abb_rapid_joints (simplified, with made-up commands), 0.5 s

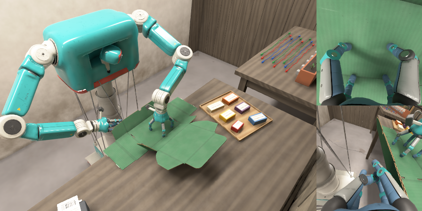R joints 38 57 -96 117 52 7 102, 240 -84 814, 9 91 -40, 87 -27 -41, 0, tips 0 20 110, 17 0 131, 0 24 129, -18 0 130. L joints 62 25 -79 86 -114 77 -138, 420 76 795, 1 0 -100, -84 54 -1, 99, tips 0 56 123, 57 0 123, 0 -56 124, -57 0 123. Torso joints 489. Base. Camera 992 -467 1676, -55 50 -67, 69 73 -2
T_ROB_R: MoveAbsJ [38.3,57.3,-96.2,117.2,51.7,6.9,101.9], v10, fine, tool0;
T_ROB_R: g_MoveTo 0.0;
T_ROB_R: Set_thumb [0.0,20.1,110.5];
T_ROB_R: Set_index [17.5,0.0,130.7];
T_ROB_R: Set_middle [0.0,23.9,129.0];
T_ROB_R: Set_ring [-17.9,0.0,130.3];
T_ROB_L: MoveAbsJ [62.2,25.4,-79.3,86.1,-114.4,76.9,-138.2], v10, fine, tool0;
T_ROB_L: g_MoveTo 99.1;
T_ROB_L: Set_thumb [0.0,56.2,123.3];
T_ROB_L: Set_index [56.8,0.0,122.9];
T_ROB_L: Set_middle [0.0,-56.3,123.6];
T_ROB_L: Set_ring [-56.9,0.0,123.5];
Set_torso [489.1];
Set_base [0.0,0.0,0.0];

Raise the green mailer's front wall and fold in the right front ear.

T_ROB_R: MoveAbsJ [60.4,60.1,-118.1,117.9,55.0,12.9,121.1], v200, fine, tool0;
T_ROB_R: Set_thumb [0.0,22.5,110.0];
T_ROB_R: Set_index [17.4,0.0,130.7];
T_ROB_R: Set_middle [0.0,21.9,129.0];
T_ROB_R: Set_ring [-18.1,0.0,131.1];
T_ROB_L: MoveAbsJ [60.8,24.5,-80.2,83.9,-114.9,75.3,-139.5], v20, fine, tool0;
T_ROB_L: g_MoveTo 100.5;
T_ROB_L: Set_thumb [0.0,56.2,123.5];
T_ROB_L: Set_index [54.3,0.0,124.7];
T_ROB_L: Set_middle [0.0,-57.3,122.6];
T_ROB_L: Set_ring [-42.5,0.0,124.9];
Set_torso [488.2];
